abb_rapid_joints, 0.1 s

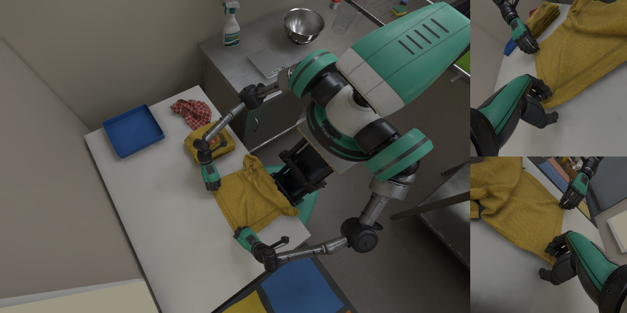R joints 33 34 -35 74 80 -70 -74, 498 -177 836, 6 4 -100, 12 99 4, 38, tips 15 21 124, 21 73 126, 4 74 125, -12 73 122, -28 75 109. L joints 42 30 -45 68 84 -68 -77, 513 128 839, 7 -5 -100, -2 100 -5, 38, tips 15 -20 124, 21 -73 125, 4 -73 126, -12 -74 122, -28 -76 109. Torso joints 346. Base. Camera 665 166 1916, -28 -34 -90, -83 55 5
T_ROB_R: MoveAbsJ [33.3,33.9,-35.1,73.8,80.3,-69.8,-74.5], vmax, fine, tool0;
T_ROB_R: g_MoveTo 37.7;
T_ROB_R: Set_thumb [15.1,20.6,123.9];
T_ROB_R: Set_index [20.8,72.9,125.5];
T_ROB_R: Set_middle [4.4,73.7,125.2];
T_ROB_R: Set_ring [-12.3,73.2,122.0];
T_ROB_R: Set_little [-27.7,75.3,109.1];
T_ROB_L: MoveAbsJ [41.6,29.6,-45.0,67.5,83.9,-68.1,-76.8], vmax, fine, tool0;
T_ROB_L: g_MoveTo 37.5;
T_ROB_L: Set_thumb [15.0,-20.5,124.2];
T_ROB_L: Set_index [21.1,-72.8,125.2];
T_ROB_L: Set_middle [4.2,-73.2,125.6];
T_ROB_L: Set_ring [-12.4,-73.6,121.7];
T_ROB_L: Set_little [-27.8,-75.5,108.9];
Set_torso [346.1];
Set_base [0.0,0.0,0.0];

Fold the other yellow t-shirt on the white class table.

T_ROB_R: MoveAbsJ [33.3,33.7,-35.2,73.3,80.3,-69.6,-74.8], vmax, fine, tool0;
T_ROB_R: g_MoveTo 37.6;
T_ROB_R: Set_thumb [15.2,20.6,124.0];
T_ROB_R: Set_index [20.7,73.6,125.4];
T_ROB_R: Set_middle [4.4,74.2,125.6];
T_ROB_R: Set_little [-27.7,75.5,109.1];
T_ROB_L: MoveAbsJ [41.7,29.1,-45.1,66.6,83.9,-68.0,-77.3], vmax, fine, tool0;
T_ROB_L: Set_thumb [15.2,-21.1,124.9];
T_ROB_L: Set_index [21.1,-72.7,125.2];
T_ROB_L: Set_middle [4.2,-72.7,125.6];
T_ROB_L: Set_ring [-12.4,-73.1,121.7];
T_ROB_L: Set_little [-27.7,-75.1,108.9];
Set_base [0.1,0.0,0.0];
